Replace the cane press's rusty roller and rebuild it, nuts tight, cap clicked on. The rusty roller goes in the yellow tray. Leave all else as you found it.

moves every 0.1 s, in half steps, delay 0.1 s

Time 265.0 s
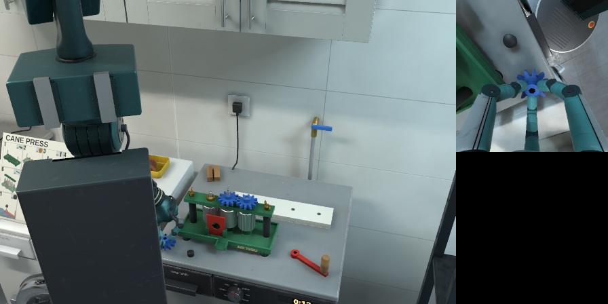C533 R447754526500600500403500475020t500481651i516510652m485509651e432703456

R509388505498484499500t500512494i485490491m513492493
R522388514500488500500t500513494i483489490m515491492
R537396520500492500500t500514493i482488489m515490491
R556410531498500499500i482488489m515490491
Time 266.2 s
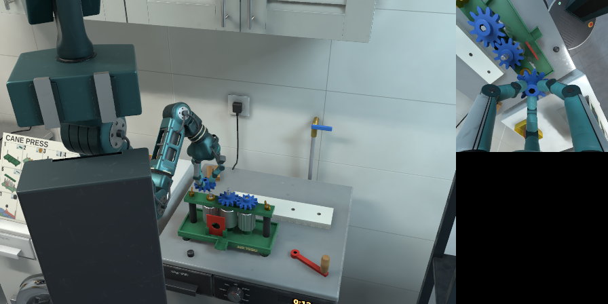C533 R482716544499600500400499491020t500482651i516509651m485509651e445693490

Ri483488489m515490491
Rt500512495i486489492m512492494
Rt500509496i489491494m509494496
Ri489491494m509493496
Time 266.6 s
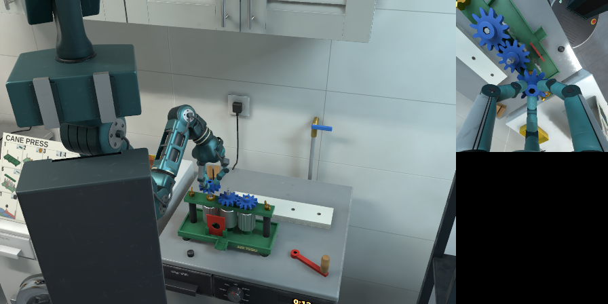C533 R483718545500600500400500492020t500482651i516509651m485509651e446693490

Ri489491494m509493495
Ri489491494m509493495
Ri489491494m509493495
R498500499i489491494m509493495
Ri489490494m509493495
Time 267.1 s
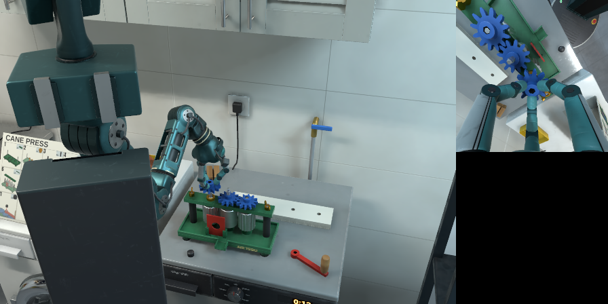C533 R483718545500600500400500492021t500481651i516509652m485509652e446693490

R500502500i489490494m509493495
R501508498500496500500i489490494m509493495
R501514498500492500500i489490493m509493495
R501518498501492498500i489490493m509493495
R500518500i489490493m509493495
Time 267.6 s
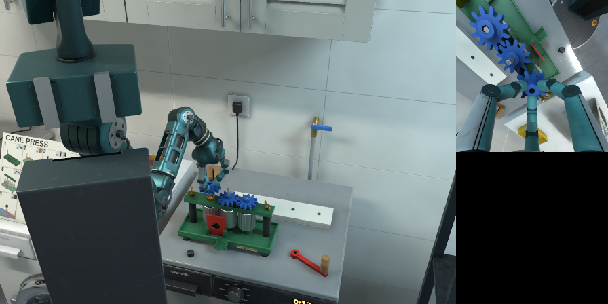C533 R483720545500600500401500489021t500481651i516509652m485509652e445694488

R498516499i489490493m509493495
R500514500i489490493m509493495
Ri489490493m509493495
Ri489490493m509493495
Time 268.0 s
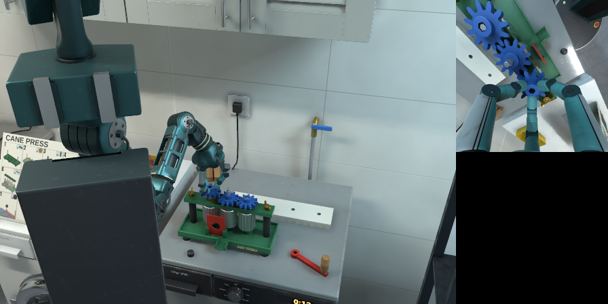C533 R483723545501600501401501488020t500481651i516509652m485509652e444695487

R501500498t500510495i489490493m509493495
Ri489490493m509493495
Ri489490493m509493495
Ri489490493m509493495
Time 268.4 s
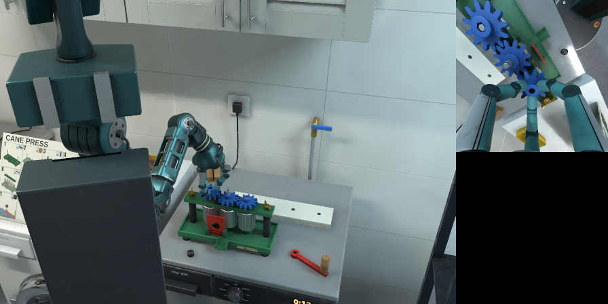C533 R483723545501600501401501488020t500481651i516509652m485509652e444695487

R500500500500504500500i489490493m508493495
R500500500500510500500i489490493m508493495
R500500500500518500500i489490493m508493495
R500500500500524500500i490490493m508493495
R500504500500522500500i490490493m508493495
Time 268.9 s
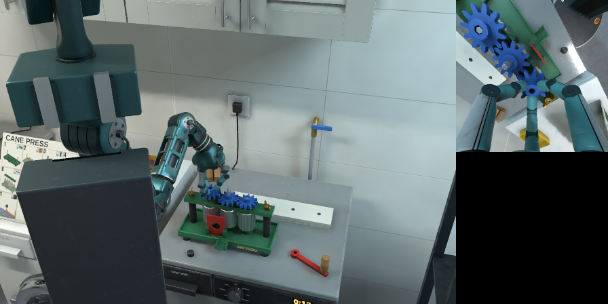C533 R483723545501600501400501494020t500481651i516509651m485509651e445695488

R500508500500514500500i490490494m508493496
R500514500i490490494m508493496
R498518499i490490494m508493496
R498516499t500511495i489489493m509492495
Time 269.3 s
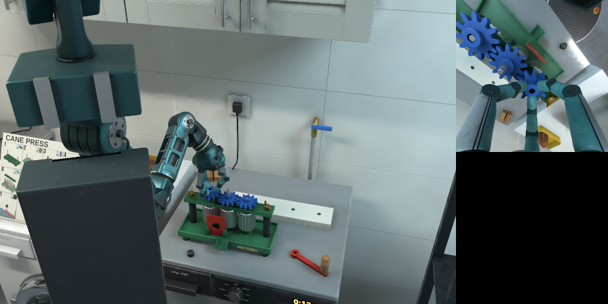C533 R483725545501600501400501505021t500481651i516509651m484509651e445694488

Ri490490494m508493496
Rt500510495i490490494m508493496
R500502500i490490494m508493496
Ri490490494m508492496
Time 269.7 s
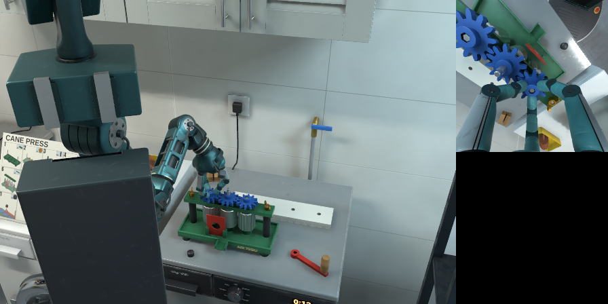C533 R483727545501600501400501505021t500481651i516509651m484509651e444694488

Rt500508497i492492496m506494497
R500500500t500503499i497497499m502498499
Rt500499500i501500500m499500500
R500498500t500499500i501501500m499501500
Rt500498500i502501500m498501500
R500496500t500498500i502501500m498501500
R500494500t500494500i505503500m494503500
R500480500t500488500i510506500m489506500
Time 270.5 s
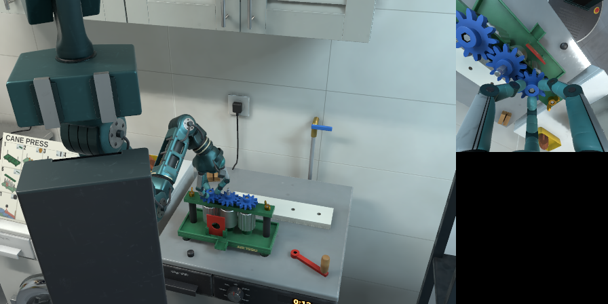C533 R483726545501600501400501505027t500478652i519511652m482510652e444694488

R501464498t500484501i514508501m485509501
R514446496t500486501i513508501m486508501
R532438488499498502500
R560448473499494502500t500496500
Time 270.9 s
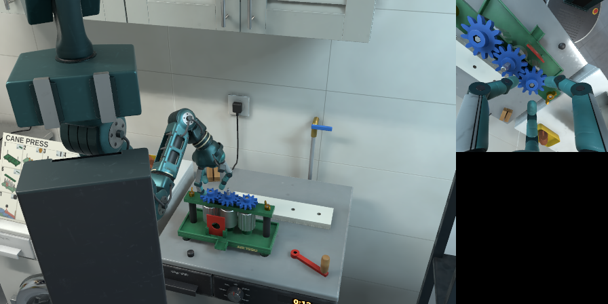C533 R484720544501600501400501505056t500463653i531518652m469518652e446693490

R587468461500492500500
R606492453498492499500
R608506452498492499500
R606514453500492500500
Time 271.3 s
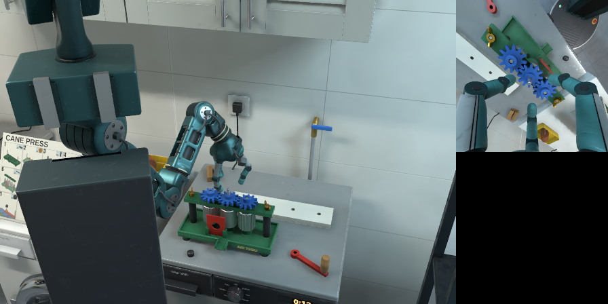C533 R500713537500600500400500500065t500459653i535520653m464521653e454691490

R605516454501490498500
R603518454501490498500
R603520454501490498500
R603526454500490500500
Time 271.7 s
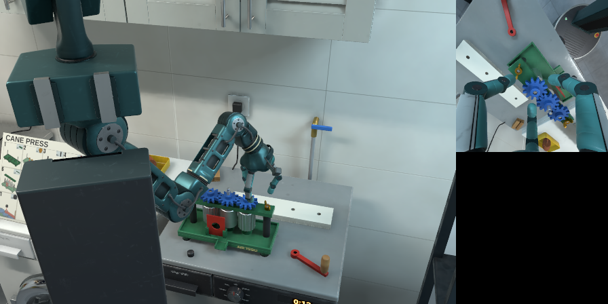C533 R521716528500600500400500494065t500459653i535520653m464521653e464690485

R599536456500490500500
R589558462501490498500
R575578468499490497500
R549598477499492497500
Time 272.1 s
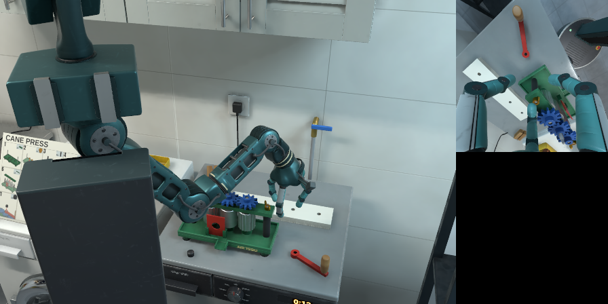C533 R544726518499600500401499486065t500459653i535520653m464521653e474686480

R530608487501492498500
R509616496501492498500
R502610501502492496500
R496588503
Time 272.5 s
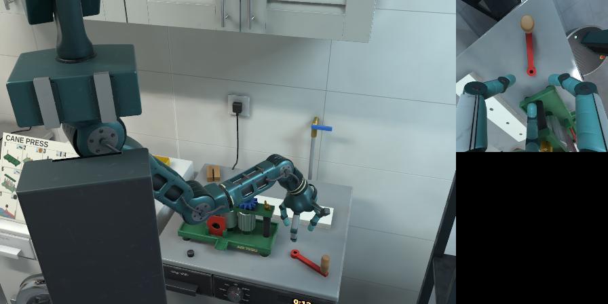C533 R550744515499600499402499481066t500459653i535520653m464521653e476686479

R496558503501498498500
R496528503
R500510500
hold
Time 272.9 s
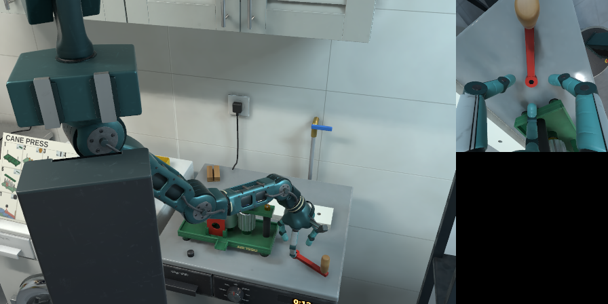C533 R549758516500600500402500478066t500459653i535520653m464521653e477685479

hold
hold
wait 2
R498520504500496500500t500506500i495497500m505497500
R497538505500494500500t500511500i490494500m510494500
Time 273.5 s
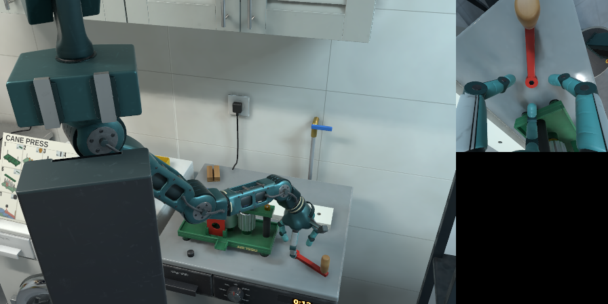C533 R549758515500600500402500478066t500459653i535520653m464521653e477685479

R497546505t500512500i489494500m511494500
R499538502500498500500t500512500i489494500m511494500
R500522500t500512500i489494500m511494500
Rt500512500i489494500m511494500
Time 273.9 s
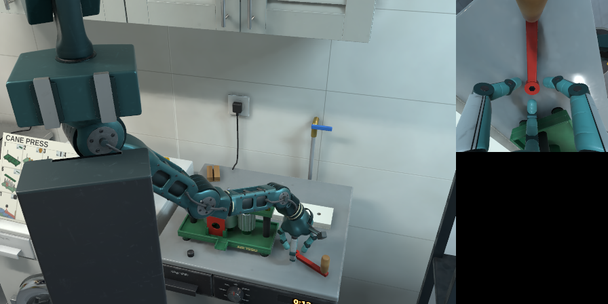C533 R549766516500600500403500475038t500474653i524514653m476514653e480682481

R498502499t500506500i495497500m505497500
Rt500511494i485491491m515492492
Rt500522487i472484480m527485481
Rt500530480i463479469m534480471
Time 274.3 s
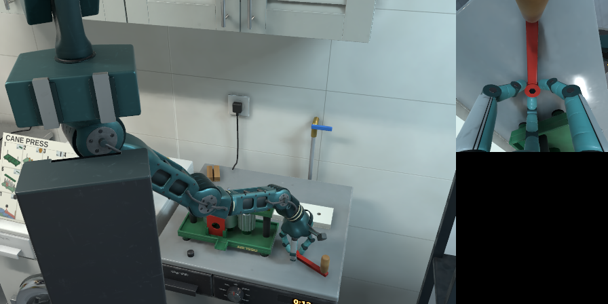C533 R549766516500600500403500475024t500480653i518511653m483510653e480682481

Rt500528482i464479471m533481473
Rm532482475
Rt500527483i465479472
hold
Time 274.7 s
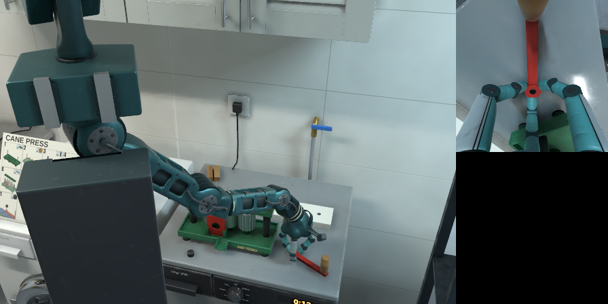C533 R549767516500600500403500475021t500482651i518510652m485509651e480682481

R500498500
R499488502494500494500
R499472502488500489500
R499440502490504490500
R500408500496508495500t500525485i466480474m528484480
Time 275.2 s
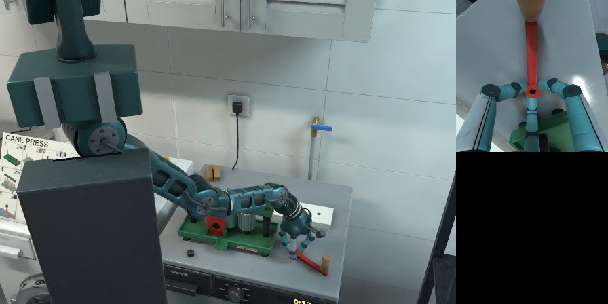C533 R549763516505600495403503475021t500482651i518510652m485508650e476685481

R500388500498510499500t500520489i471483480m523488486
R501384498500512500500t500523487i468481477m526486483
R500386500500512500500t500526484i465479473m529484479
R500386500499512502500t500528483i464478471m531483477
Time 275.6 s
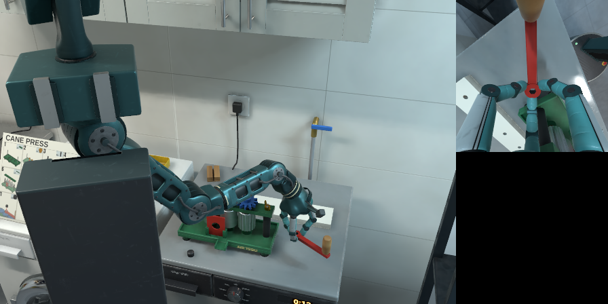C533 R549744516506600494402505482021t500482651i518510652m485509650e473687480

R500384500497512501500m530483477
R496384500497510501500i464478470
R485388499i464478470
R472396496
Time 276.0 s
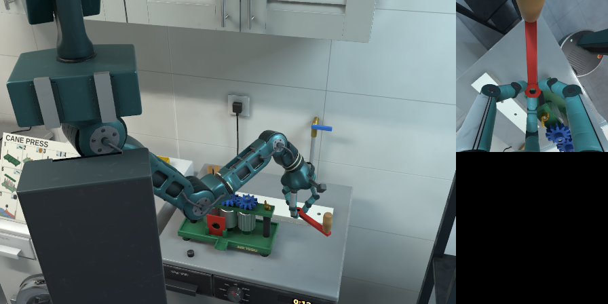C533 R548718516505600494401505490021t500482651i518510652m485508650e477683483

R454426493
R435462494499496502500i464478470m530484478
R416496509499492502500i464478470m530484478
R402510529498488499500i464478470m530484478
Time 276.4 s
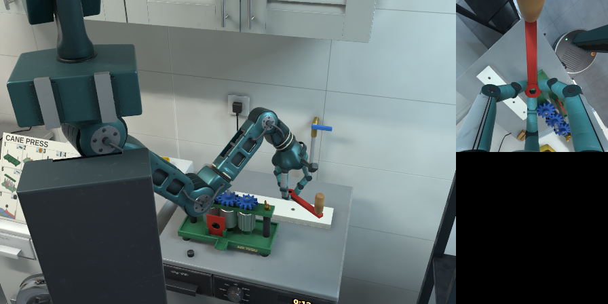C533 R540706515505600494401504489021t500482651i518510652m485508650e474685484

R399520547497486501500i464478470m530484478
R402520558499482502500i464478470m530484478
R410520565499482502500i464477470m530484478
R413520567500482500500t501528483i464477470m530484479
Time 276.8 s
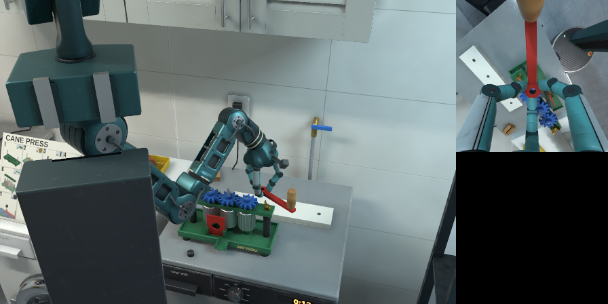C533 R520709523506600494402504480021t500482651i518510652m485508650e462691485

R416520566500484500500t501528483i464477470m530484479
R420518563500484500500t501528483i464477470m530484479
R436514550499488502500t501528483i464477470m530484479
R459508534t501528483i464477470m530484479
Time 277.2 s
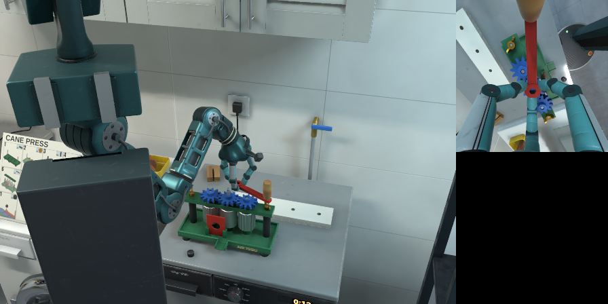C533 R501713538507600494406505467021t500482651i518510652m485508650e452693488

R482502515t501528483i464477470m530484479
R495500504t501528483i464477469m530484479
Rt501528483i464477469m530485479
Rt501528483i464477469m530485479
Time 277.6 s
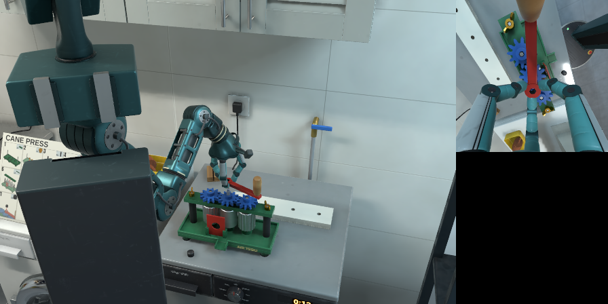C533 R497714541506600494406504466021t500482651i518510652m485508650e451692489

Rt501528483i464477469m530485479
Rt501528483i464477469m530485480
Rt501528483i464476469m530485480
Rt501528483i464476469m529485480
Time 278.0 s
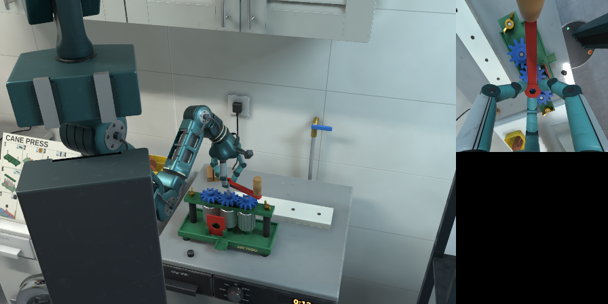C533 R497714541506600495406504466021t500482651i518510652m485508650e451692489

Rt501528483i464476469m530485480
Rt501528483i464476469m529485480
R498500499t501528483i464476468m529485480
R500510500499502497500t501528483i464476468m529485480
R501520498499504497500t501528483i464476468m529485480
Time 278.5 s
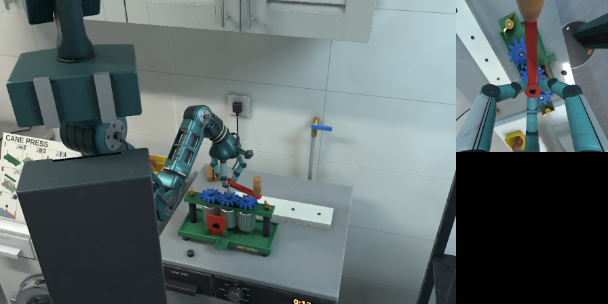C533 R497714541506600495406504466021t500482651i518510652m485509650e451692489

R501526498t501528483i464476468m529485481
R501524498t501528483i464476468m529485481
R501522498t501528483i464476468m529485481
R501520498t501528482i464476467m529485480
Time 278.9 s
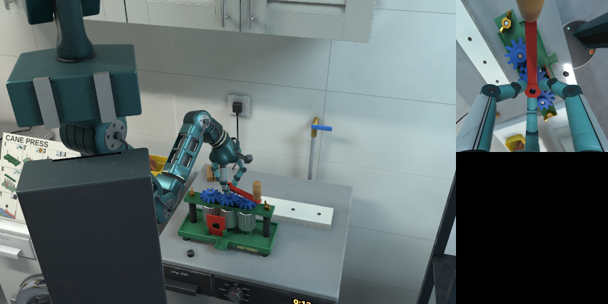C533 R498719541507600494406504467021t500482651i518510652m485509650e450694487

R500518500t501528482i464476467m529486480
R500516500t501528483i464476468m529486481
Rt501528482i464476468m529486481
Rt501528482i464476468m529486481
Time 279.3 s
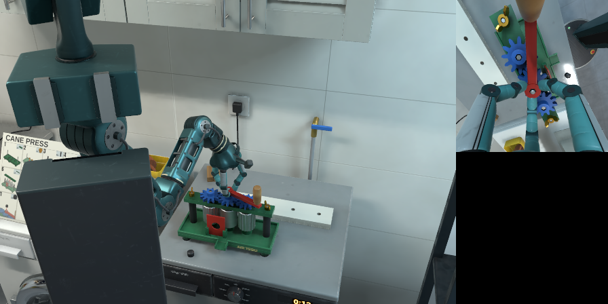C533 R498723541507600494406504467021t500482651i518510652m485509650e449694486

Rt501528482i464476468m529486481
R500500500500502500500t501528482i464476468m529486481
Rt501528482i464476468m528486481
Rt501528482i464476468m528486481
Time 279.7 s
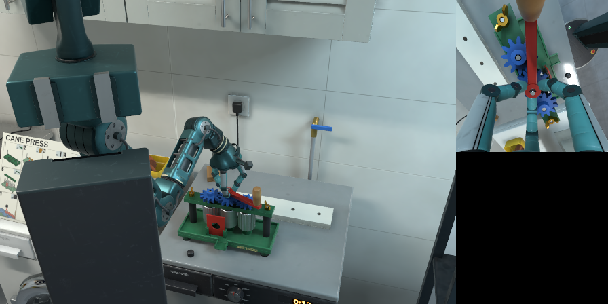C533 R498723541506600494405504468021t500482651i518510652m485509650e449694486

R500498500499498497500t501528483i464476468m528486482
R500498500499490497500t501528483i464476468m528486482
R498498499498482499500t501528483i465476468m528486482
R498500499498472499500t501528483i464476468m528486482
R498500499499466497500t501528482i464476467m528486482
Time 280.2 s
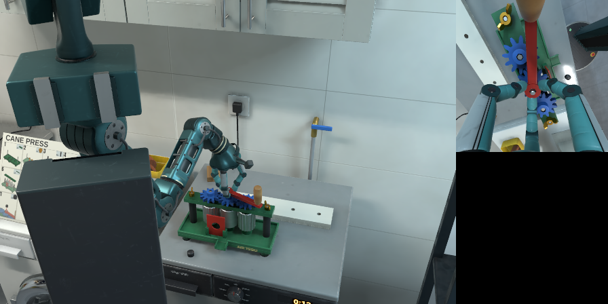C533 R498723541508600494408505460021t500482651i518510652m485509650e449695484

R498500499499470497500t501528482i464476467m528486482
R500498500500482500500t501528482i465476468m528487482
R500500500502498501500t501528482i465476468m528487482
R500502500502510501500t501528482i464476467m528487482
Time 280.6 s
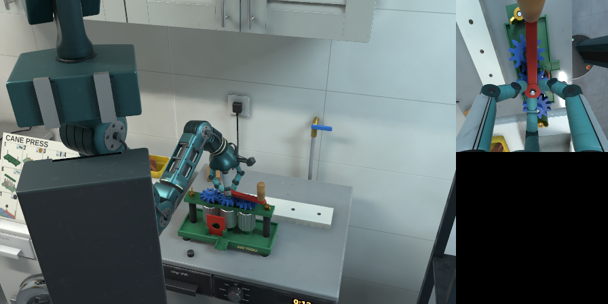C533 R497723541509599495417505445021t500482651i518510652m485509650e448696482

R500502500502516501500t501528483i465476468m528487483
R500502500500516500500t501528482i465476468m528487483
R500502500500508500500t501528482i465476468m528487483
R500500500498498499500t501528483i465476468m528487483
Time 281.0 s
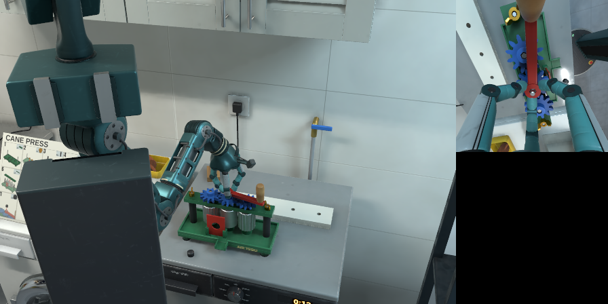C533 R498724541508600496412505453021t500482651i518510652m485509651e449696483

R500500500498490499500t501528483i465476468m528487483
R500500500500484500500t501528483i465475468m528487483
R500500500500474500500t501528483i465475468m528487483
R499500497500470500500t501528482i465475468m528487483
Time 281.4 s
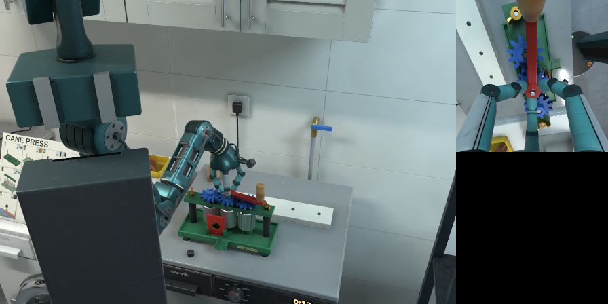C533 R498724541508600496415505448021t500482651i518510652m485509651e449696482

R498500499500474500500t501528482i465475468m527487483
R500500500501482498500t501528482i465475467m527487483
R500500500501490498500t501528482i465475467m527487483
Rt501528482i465475467m527487483
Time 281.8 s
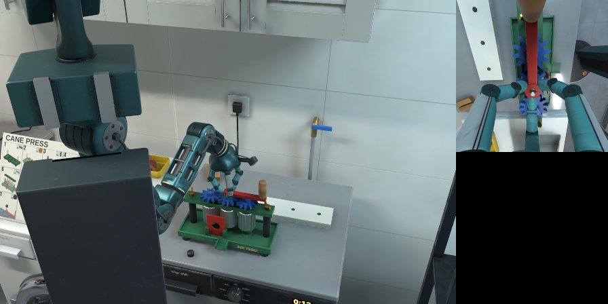C533 R497724541508600498426505433021t500482651i518510651m485509651e448697480

Rt501528482i465475467m527487483
R503500499498500499500t501528482i465475467m527487483
Rt501528482i465475467m527487483
Rt501528482i465475467m527488483
